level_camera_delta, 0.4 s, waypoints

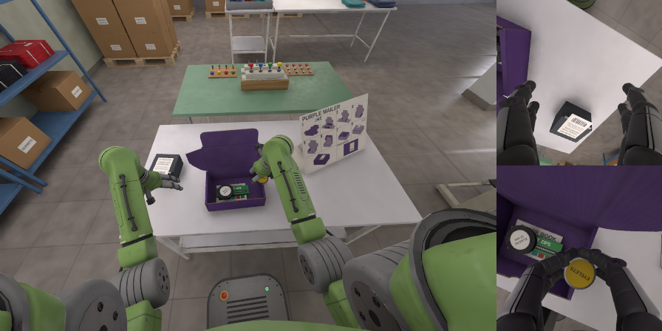R 52 639 430, -15 95 29, 88 -1 48, 0, tips 18 -9 146, 18 4 146, -18 34 147, -18 -32 146. L -341 621 333, -1 99 17, -88 7 -46, 126, tips 18 74 147, 18 -74 147, -18 -74 147, -18 74 147. Base. Head -7 53. Camera 767, 0 80 60, 100 0 0

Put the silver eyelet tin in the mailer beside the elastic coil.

R424528491499485500500t500502499i500496499m500495499r500505500 L500500500500500500499t500500500i500501500m500500500r500500500 B500500500 E499500
